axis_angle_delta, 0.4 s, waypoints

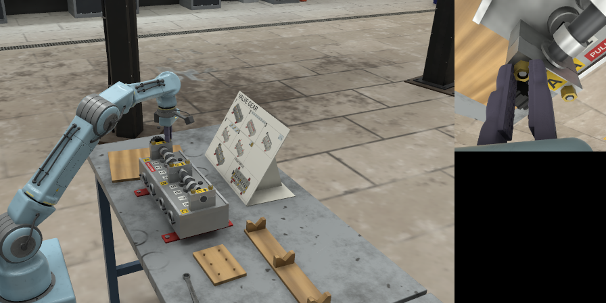R 603 267 184, -1 -1 -100, -64 -77 1, 12. Base. Camera 83 -1295 922, 39 81 -43, 90 -43 1

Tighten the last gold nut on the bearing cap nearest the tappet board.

position: -0.2 0.2 0.0; rotation: 0.00 0.00 -1.00 27.4; gripper: 0.0
base: 0.0 0.0 0.0
